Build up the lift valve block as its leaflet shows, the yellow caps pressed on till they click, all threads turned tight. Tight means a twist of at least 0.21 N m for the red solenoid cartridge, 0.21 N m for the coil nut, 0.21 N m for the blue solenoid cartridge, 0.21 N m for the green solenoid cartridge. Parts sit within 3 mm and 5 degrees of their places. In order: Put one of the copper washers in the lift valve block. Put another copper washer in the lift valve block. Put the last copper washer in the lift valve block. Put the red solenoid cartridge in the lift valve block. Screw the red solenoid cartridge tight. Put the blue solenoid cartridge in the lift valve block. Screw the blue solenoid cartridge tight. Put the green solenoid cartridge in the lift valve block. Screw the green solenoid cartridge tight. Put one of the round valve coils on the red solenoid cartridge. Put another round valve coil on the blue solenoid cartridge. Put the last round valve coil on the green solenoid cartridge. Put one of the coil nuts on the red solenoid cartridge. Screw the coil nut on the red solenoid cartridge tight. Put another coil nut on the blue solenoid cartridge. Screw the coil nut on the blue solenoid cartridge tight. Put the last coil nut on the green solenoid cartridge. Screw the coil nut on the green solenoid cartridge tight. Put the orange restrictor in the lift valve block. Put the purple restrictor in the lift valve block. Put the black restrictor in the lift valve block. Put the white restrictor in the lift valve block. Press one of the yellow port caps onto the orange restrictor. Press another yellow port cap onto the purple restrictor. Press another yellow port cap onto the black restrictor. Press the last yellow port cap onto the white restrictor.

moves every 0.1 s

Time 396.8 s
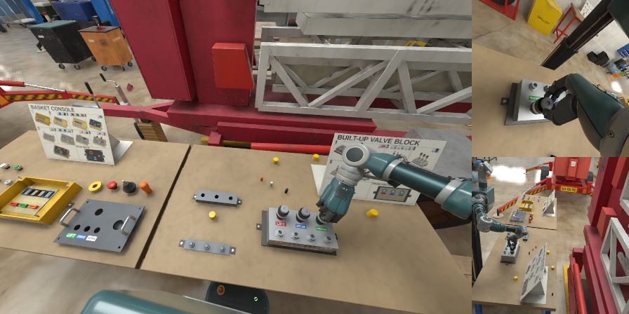C549 R582634302499600500439499421019t513528624i524562626m506560625r490541561l479540555e620558256

R499499499500555501500t504512497r500501497l500500498
R499499499500555501500m500495498r500501497l500500498
R499499498500555501500e510496454
R499499498501554500500t504512497r500501498l500501498
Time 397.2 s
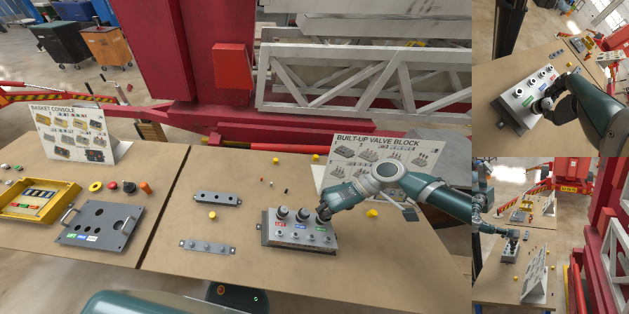C549 R582635302499600500401499489019t513527624i523562625m506560625r490541558l479540553e625557238

R499499498501554500500
R499499498501553501500
R499499497500549501500t505512497i499492498r499501499l500501499
R498499497500541501500
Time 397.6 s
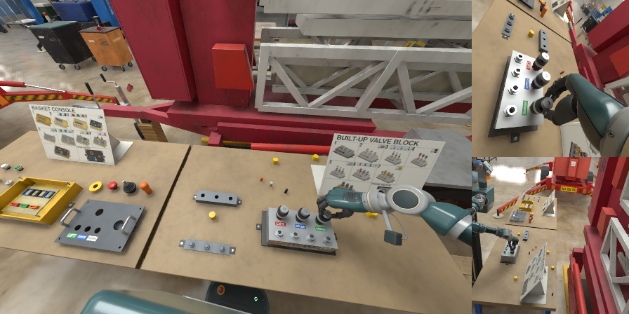C549 R582635302500600500419500559019t513528624i524563625m506561625r490543556l478541552e627555221

R498499497501534501500
R498499497501530501500t504510498m500495498
R497499497500512500500t502505499i499496499m500498499
R497499497500488500500t500499500i500500499m500501500
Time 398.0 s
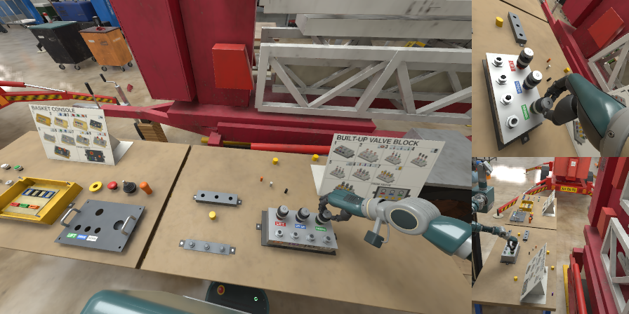C549 R583635302500600501438499579020t514528624i524564626m506562625r489543556l478542551e626554214

R497499498500474499500t500499500i500501500
R497499498500468499500t500498500i500501500m500501500
R497499498500460500500t500497500i500501500m500501500
R497500498500453500500t500496500i500503500m500503500e501504537
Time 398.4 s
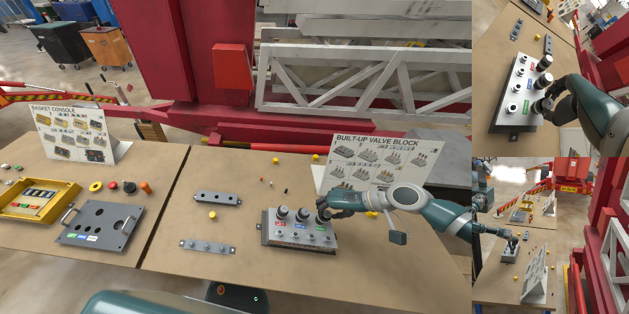C548 R582635302500600501407499537025t514525624i524566626m506565626r489543556l478542551e627556222

R498500500500448500500t500498500m500502499
R499499501500446499500
R499500499500446499500t500501500i500502499m500503499r500499504l501498502e493503548
R499500499500446499500t501501500m500503500l500499503
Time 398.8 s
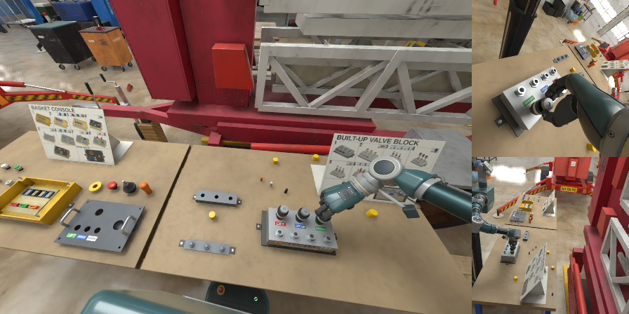C549 R582635302498600501409499460030t514524624i524569625m506568625r490542558l478541553e625557241

R499499499500446498500i500501500r501497504l501498505
R499500499500446498500r501498503
R499500499500446498500r500499503e486500537
R499501499500446498500t500502501i500497500m501498500r500500505l500500504
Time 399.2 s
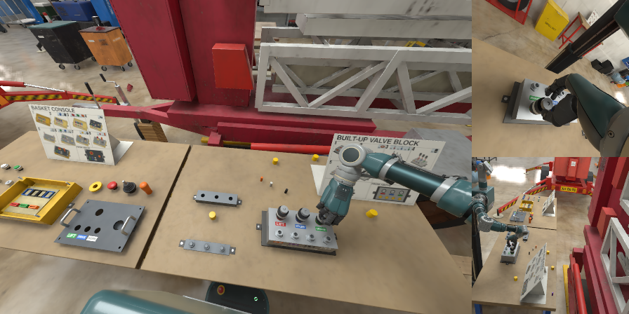C549 R582635301498600500465499406030t515524624i524569626m506569625r490540563l479539557e620558257

R500500500500445498500t500499501i500494500m501496500l500500503e487497528
R500500500500453498500t500499500m500495500
R499499500500490498500i500494500m500495500
R499500499500530499500i499499500m500495500e505502490
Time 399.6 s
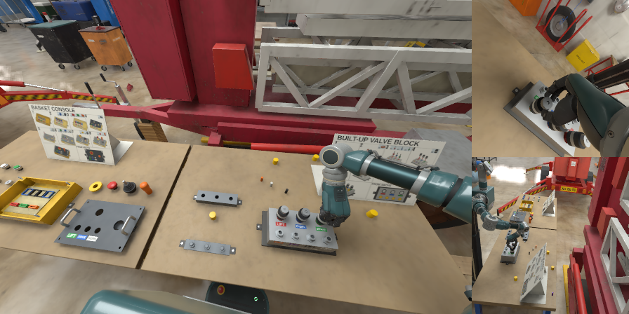C549 R582635301499600499501499400025t515524624i524564626m506563625r490540566l479539560e617557264

R500500499500550500500m500495500
R499500499501554500500m500495500
R499500500501555500500t501503500i500497499m500499499e513501468
R499499500501555501500t501509499i500494499m500496498r500501498l500500498
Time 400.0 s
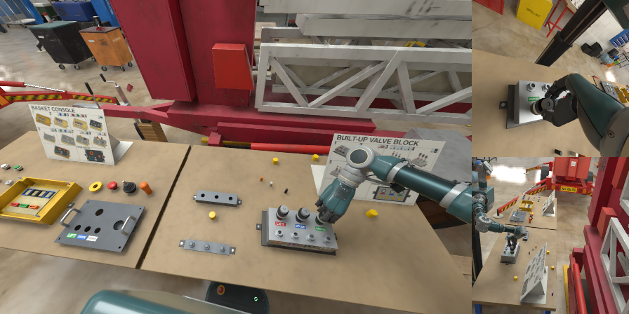C549 R582635302499600500430499429023t515525624i524563625m507562626r490540566l479539560e621558254

R499499500501555501500t501514497i499492498m499494497r500500497l501500497
R499499499500554501500t501513497i499492498m499494497r500500497
R499499499500554501500t503514496i499491497m499492497r500500497l501501497e509493453
R499499499501555500500r500500497
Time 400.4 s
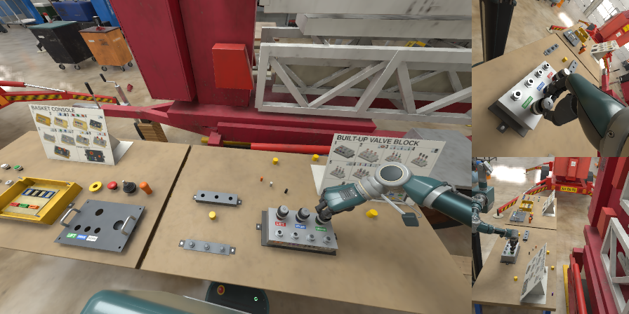C549 R582635302499600500400499501019t513527624i524561625m506561625r490540562l479540556e626557236

R499499499501554500500r500500497l500500498
R499499498501551500500t504513497r500500497l500500498
R499499498501544501500
R499499498501536501500r500501497l500501498
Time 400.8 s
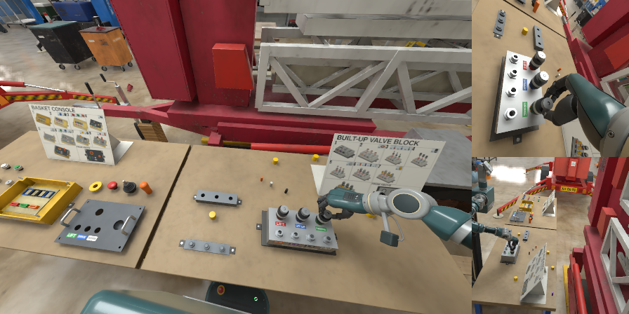C549 R582635302500600501424499565019t514527624i524561625m506560625r491540559l479540553e627555219

R498499497500531500500
R498499497500521500500t502508498i499494498m500496498r500500499
R498499497501498500500t500501500i500499500m500499500r500499501l500499501
R498499497500479499500t500499500i500501500m500501500
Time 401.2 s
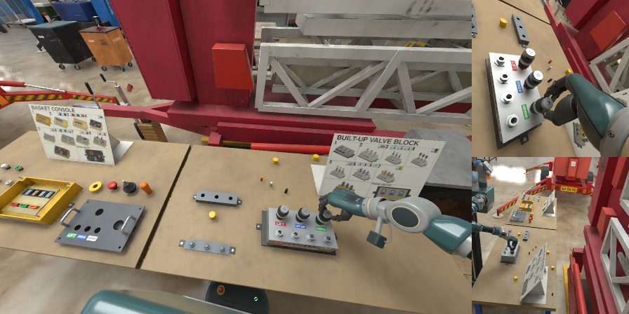C549 R583635302500600501434499575021t514527624i525563626m505562626r491540558l479540553e626554215

R497500498500471499500t500498500m500501500r500500501
R497500498500463500500t500497500i500500499m500501499
R498500498500454500500t500497500i500501499m500502499e502502533
R498499499500449499500t500497500i500503500m500502499
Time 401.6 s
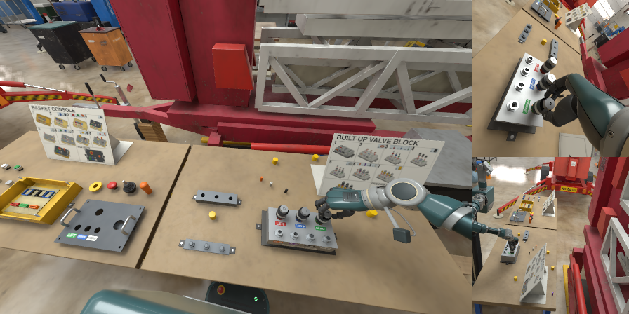C548 R582635302499600501403499526026t514524624i525564625m505565625r491540559l478540553e627555225

R498498501501447499500t500499500
R498500500500446499500t500501500i500503500m500502500r500500501l500500501
R498500499499446499500t501501500i499503500m500503500r500500503l500500503
R499500499499446499500m501503500r500500504e489501546
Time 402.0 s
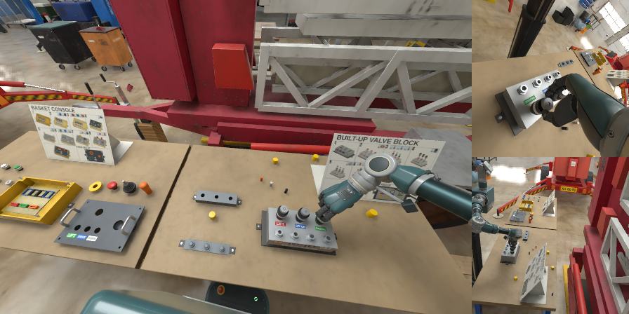C549 R582635302498600500414499449030t514524624i524569625m505568625r491540561l478540555e624558243

R499500499500445499500r500499503l500500503
R499500500500445498500r499500502
R499500499500446498500r499501504l501499503e486500534
R499500499500446498500t500504500i500495500m500496500
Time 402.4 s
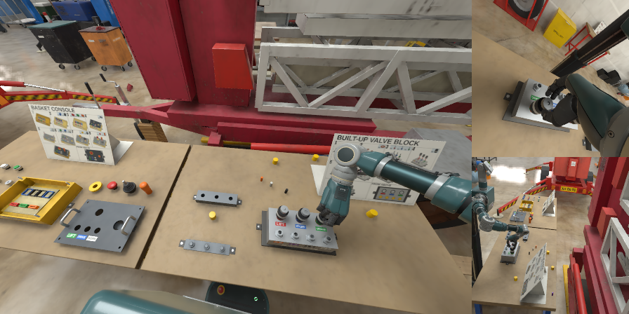C549 R582635301498600499477499403030t515524624i524569625m506569625r490540565l479539559e619558259

R499500500501446498500e489496523
R499500500500460498500i500495500m500496500
R499499500500481499500t500498500i500495500m500496500
Ri500499499m500496500
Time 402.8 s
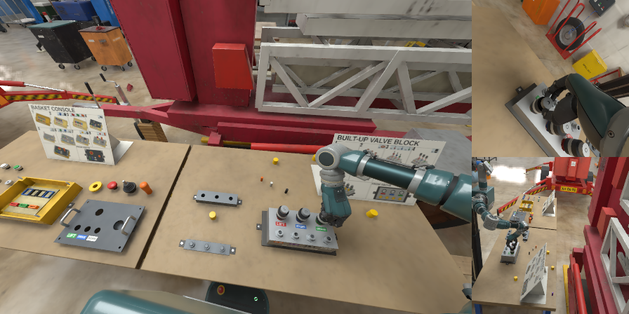C549 R582635302499600499524499403024t515526624i524565626m506564625r490541566l479539559e616556266

Ri500500499m500495500
R499500500t501502500i499496499m500499500
Rt501508499i499494499m500498498r500500498l500501499
R499500500500504499500t501513497i499491498m500495497r500500497l500500497
R499500500500522500500t501513497i499491498r500500497l501500497
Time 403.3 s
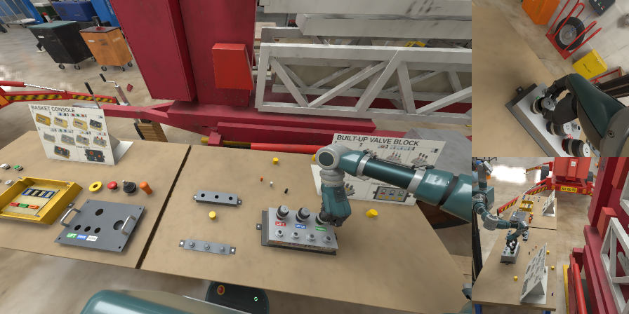C549 R582635302500600499521499402021t515527624i524563625m506562625r490541565l479539558e616557266

R499500499501542500500t501510498i499493498r500500497l501501497
R499500499501552500500t502507499m500496499r500500497l501501497e511501478
R498500499500554501500t503509498i498492498r500500497
R498499499500554501500t504511497m499495498r500500497l500500498
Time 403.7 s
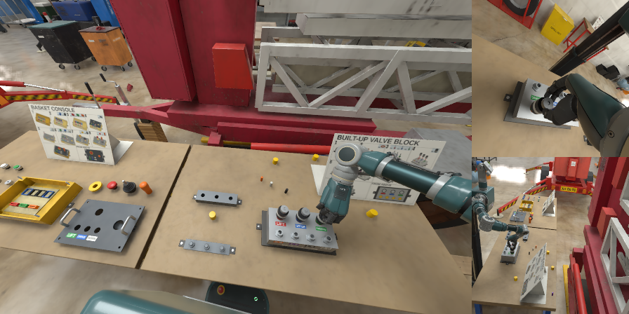C549 R582635302500600500454499411020t514528624i524563625m507562625r490540561l479540554e620557258

R499499499500554501500t504512497i498492498r500501497l500500498
R499499498501554501500l500500498e513496457
R499499498501554501500m500497499r500501498l500501498
R499499498501554501500r500501498
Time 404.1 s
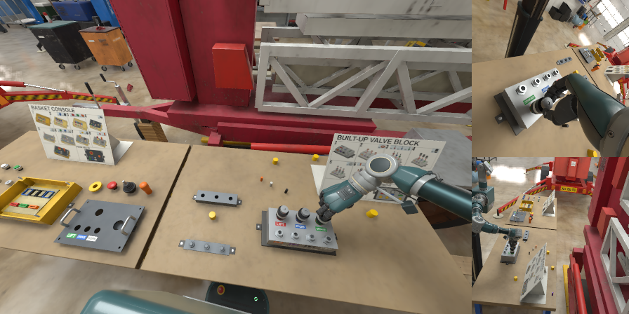C549 R582635302499600500404500472019t514528624i524563626m506561624r490541558l479540552e625557240

R499499498500554501500
R498499497500553501500
R498499497501551500500r499501499l500501500
R498499497501544500500
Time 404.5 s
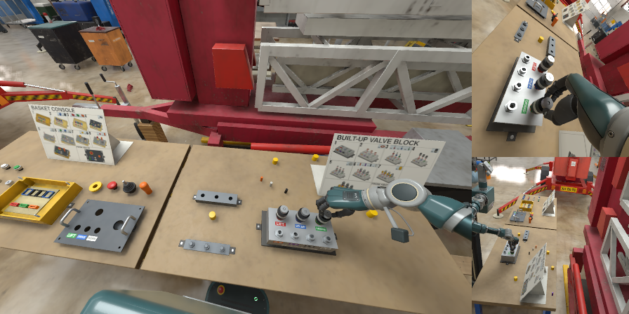C549 R582635302500600501412500548019t513528624i524563626m506561625r490542556l478541551e626555222

R498499497501535501500
R497499498500531501500
R497499498500521500500t503507498i499494498m500498499
R497499498501498499500t500501500i500499500m500499500
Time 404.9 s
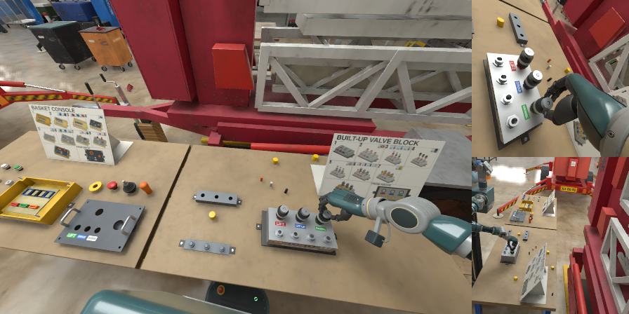C549 R583635302500600501441499581019t513528624i524563626m506562625r489543556l478542551e626554214

R497500498500478499500t500499500i500501500m500501500
R497500498500470500500t500498500i500501500m500501500
R497500498500463500500t500498500i500501500m500502500
R498499498500455499500t500498500i500502500m500502500e502502532
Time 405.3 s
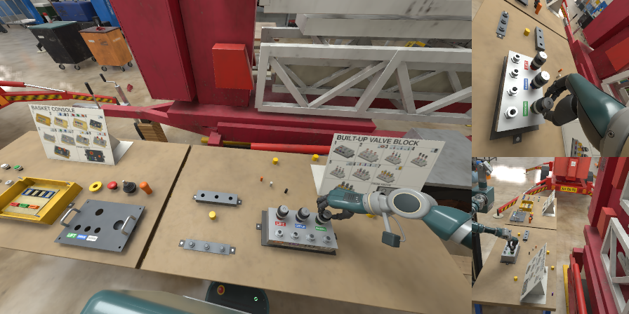C548 R582635302500600501414499551024t513526624i524565626m506565625r489543556l478542551e627555221

R498499499500449499500t500497500i500503500m500502499
R498499501500447499500t500498500m500502499
R498500499500446500500i500503500m500503500r500499502l500499501
R499500499500445499500t501501500r500500504l501498505e491502549
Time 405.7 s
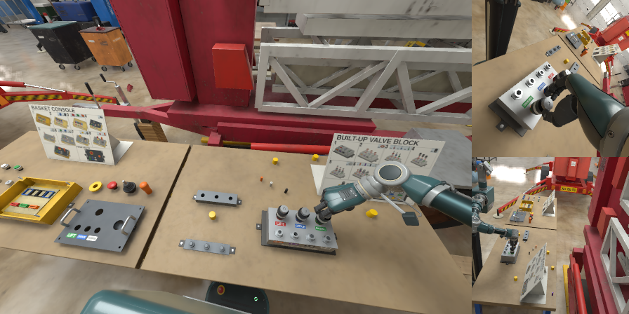C549 R582635302499600501403499477029t513524624i524569626m506567625r490542557l478542551e625557239

R499500499500445498500i500501499r500499503l500499503
R499499500499446498500r501497504
R499500499499446498500m501501500r501498504l500500502
R499500499500446498500t501499500m501500500r500500505l501499505e486499534
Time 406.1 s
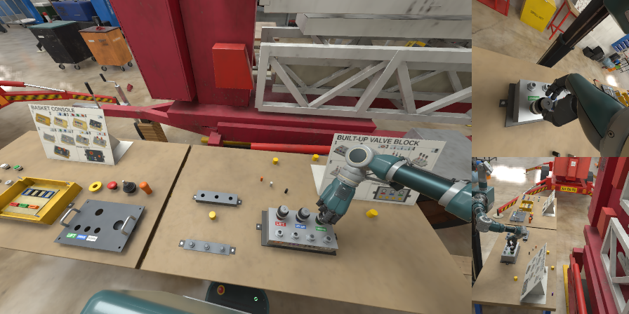C549 R582635302498600500449499414029t514525624i524569625m506569625r490540562l478540555e620558256

R499500499500446498500t501503500i500496500m500496500r500501504
R500500499500446498500e489495523
R500500499500473499500i500496500m500496500
R499499499500517499500t500498500i500496500m500496500
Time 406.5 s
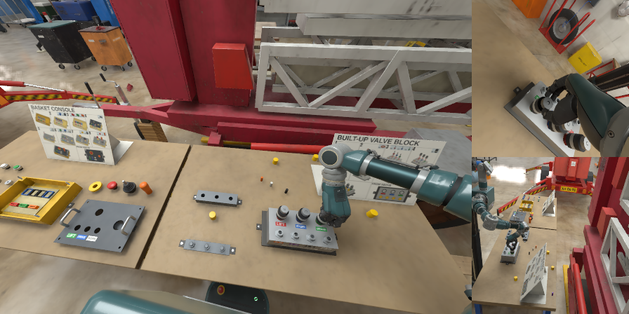C549 R582635301499600499512499401024t515527624i524566625m506565625r490541566l479539559e616556265

R500500499500545500500i499500500m500496500
R500501499500553500500m500496500e511504476
R499500499500555500500i499500500m500501500
R498499500501555500500t501506500i500496500m500498499r500500499
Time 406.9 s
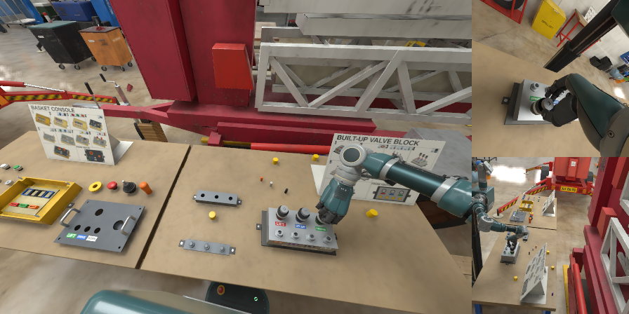C549 R582635301499600499443499418025t515524624i523565625m506563626r490541566l479539559e620558255

R498499500501554500500t501511498i500494499m500495498r500500497l500500498e513497460
R499500499501554501500t501514497i500493498m500493497l501500497
R499500499501555501500t502513497r500500497
R499499498500555501500t503514497i499494498m500493498r500500497l501501498
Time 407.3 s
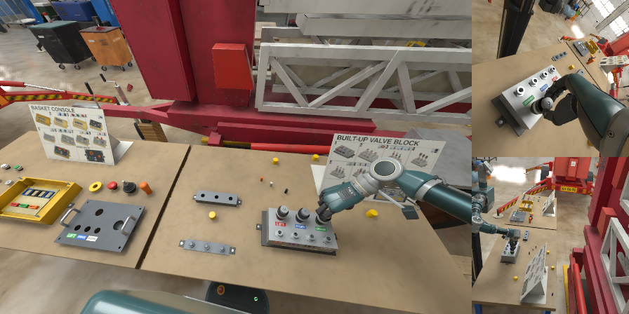C549 R582635302499600501401499483020t514527624i524562625m506561625r490541563l479539557e625557237

R499499498500554501500l500500498
R499499498501553500500r500500497l500500498
R498499498501548500500t504513497i499493498l500500498
R498499498501539501500r499500497l500501498
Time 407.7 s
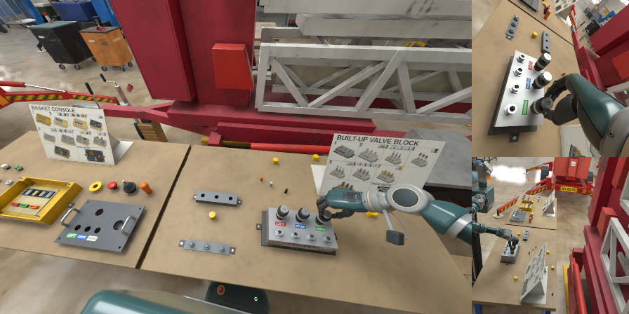C549 R582635302500600501417500556019t514528624i524563625m507562625r491540560l479540554e626555220

R498499498500532501500
R497499498500527500500t503510497i499494498m499494497l500500499
R497499498501508500500t501504499i499498499m500498499r501500500
R497499497501485500500t500499500i500501500m500501500r501500501l500499501
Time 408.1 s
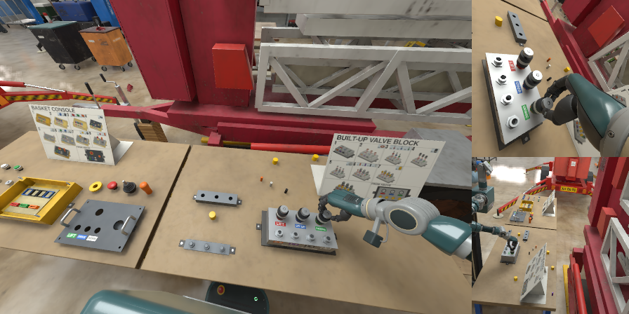C549 R583635302500600501440499580020t514528624i524563625m506562625r490540558l478540553e626554215

R497500498500473500500t500499500i500501500
R497500498500466499500t500498500i500501500m500501500
R498500499500458499500t500497500i500502500m500502500e502503530
R498499499500451500500t500496500i500503500m500503500
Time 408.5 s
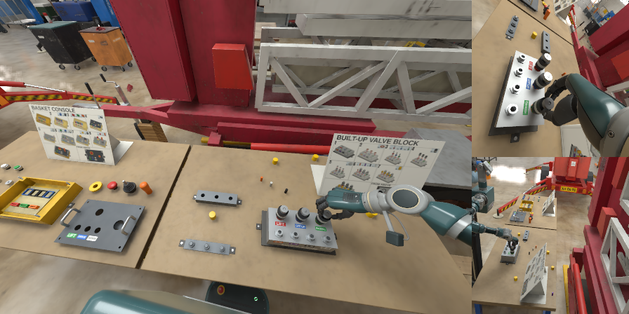C548 R582636302500600501409500542025t514526624i524566625m506566626r491540559l478540554e627556223

R499498500500448500500t500498500
R498500500500446499500i500502500m500504499r500500502l501500502e495505548
R498500500500446499500t501501500r499500504l501500504
R498499500500446499500m500502500r499500504e490501546
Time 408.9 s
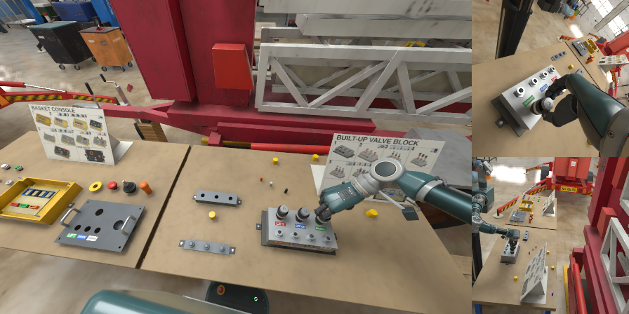C549 R582635302499600501406499465030t514524624i524568625m506569625r491540561l479539556e624557242

R499500499500446499500r499500504l500500503
R499500499500446498500r500500502
R499500499500446498500r500500502e486500536
R499500499500445498500t500503500i500496500m500496500r500500502l500500501
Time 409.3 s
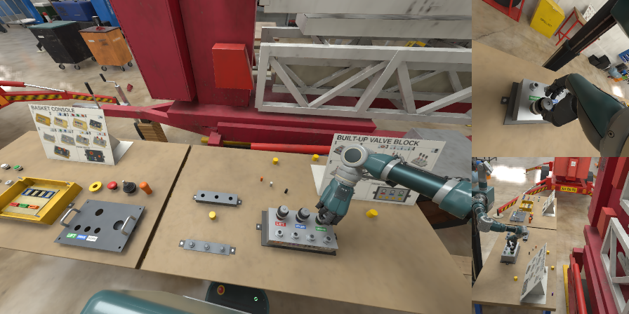C549 R582635301498600500460499409030t515524624i524569625m506570626r490540565l479539558e619558258

R500500500500445498500t500504500i500495500m500494500e488495526
R500500500500453498500t500499500i500495500m500494500
R499499500500473499500i500495500m500494500
R499499499501491499500i499500500m500494500
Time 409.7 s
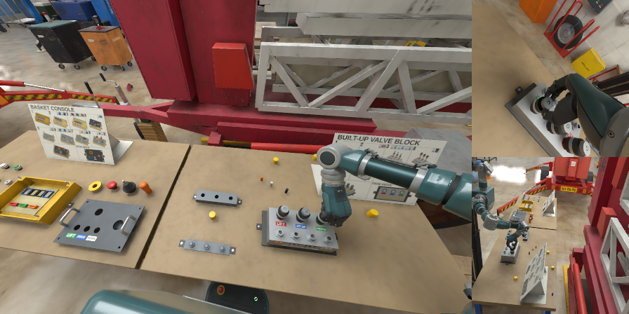C549 R582634301499600498522499402024t515525624i525564626m506563626r490540566l479539559e616556266

Rt500501500i499498499m500499499
Rt501507499i499496499m500498498r500500499
Rt501512498i499493498m500495497r500500497l500500497
R499500500500507500500t501510498m500495498l501500497
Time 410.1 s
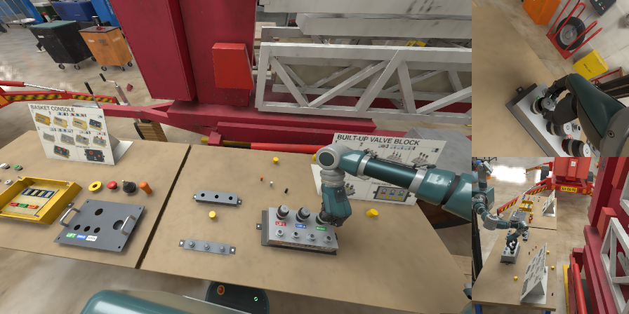C549 R582634302500600499523499403021t515527624i524563626m506562625r490540565l478539559e616556266

R499500500500526500500t501509498i499493498m500494498r500500497
R498500500500545500500t501510498i499492498r500500497l501501498
R498500499500553501500t502511497m499493497l501500498e511501477
R499499499500555501500t503511497r500500497l500500498
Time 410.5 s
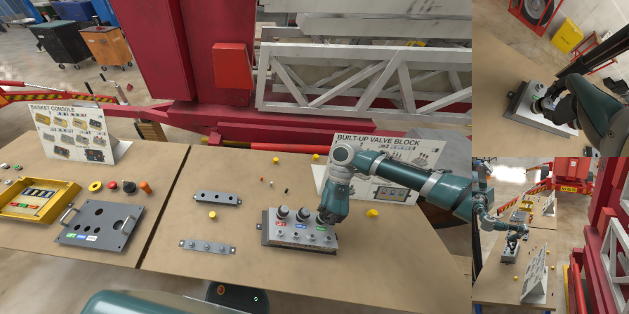C549 R582635302499600499469499405019t513528624i524563625m506561625r490540561l479540555e619557260

R499499499500555501500l500500498
R499499499501554501500m500495498r500501497l500500498
R499499498501554500500e513496456
R499499498500555501500t504511497r500501498l500501498
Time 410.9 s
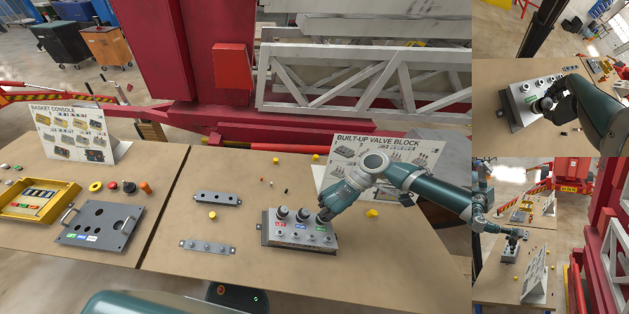C549 R582635302500600501410500456019t513528624i524562625m506561625r490541558l479540553e624557244

R499499498500555501500
R499499498500554501500
R499499498501553501500r500501499l500501499
R499499497501551501500
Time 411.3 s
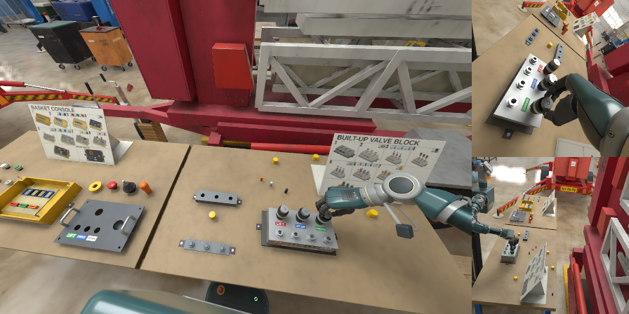C549 R582635302500600501406500534019t513528623i524563625m506561625r490541557l478541551e627555225

R498499497500543501500
R498499497500535501500t505511498i498492497r499501499
R497499497500531500500
R497499497501517500500t502505499i499496499m500497499
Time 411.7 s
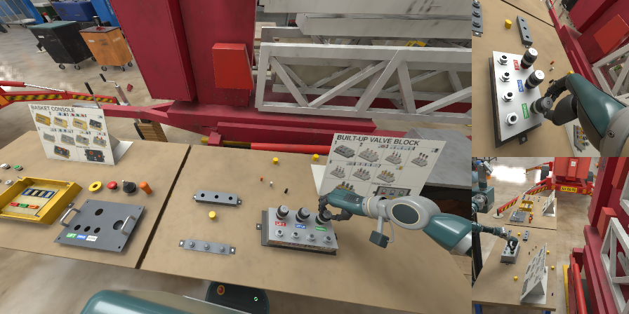C549 R583635302501600501438500579019t514528624i524563625m506561625r490542556l478542551e626554215

R497499497501493500500t499500500i500499500m500499500r501499501
R497499498500476500500t500499500i501501500m500501500
R497500498499469500500t500498500i500501500m500501500
R497500498500462500500t500497500i500501500m500502500e502502526
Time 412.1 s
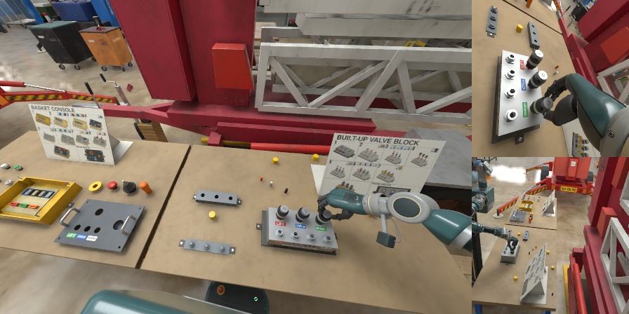C549 R582635302500600501421500561023t514527624i524565626m506563626r491541557l478542551e626555218

R497500498500454500500t500497500i500502500m500502500
R498499499500448499500t500498500m500501499
R498500500500446499500t500501500e496505548
R498499500500446499500i500503500m500504500r500499502l500499502
